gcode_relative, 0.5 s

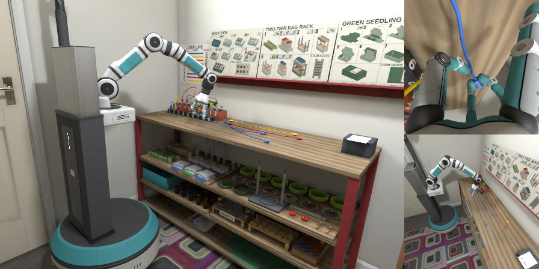R 581 -182 842, -20 21 -96, -64 71 29, 23, tips 0 -19 132, 112 -36 130, 12 15 133, -12 15 133, -113 -37 129. Base. Camera -622 -1312 1173, 71 65 -27, 68 -74 2

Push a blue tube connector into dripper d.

G91 G1 X-50.6 Y70.1 Z33.2 A-9.9 B0.2 C7.7 S8.0
M100 (middle) -1.2 -0.2 -1.2
M100 (base) 0.2 0.1 0.0
